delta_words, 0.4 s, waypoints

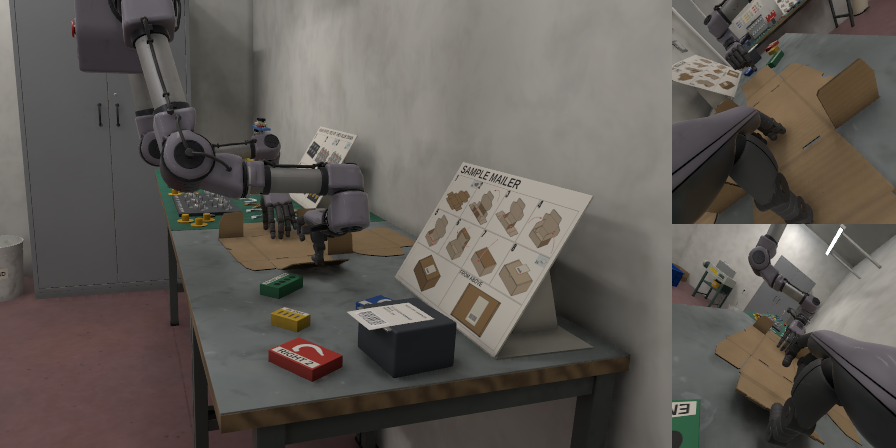R -49 362 1297, -18 88 43, -34 -47 82, 33, tips 15 14 111, 24 80 112, 5 44 75, -11 40 66, -27 38 60. L -173 404 1646, 1 100 -2, -37 3 93, 96, tips 16 10 123, 26 -106 124, 5 -107 125, -16 -107 122, -39 -101 104. Base. Camera 420, 1 23 97, 100 -3 0

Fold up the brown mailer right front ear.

R left 93 down 3 away 20 tipnear 6 tipright 3 close 1t500500500i500500500m500500500r500500500l500500500 L left 4 down 11 tipaway 1 ccw 1 tipleft 1 close 10t501498501i500500500m500505503r500501500l500499500 B500500500
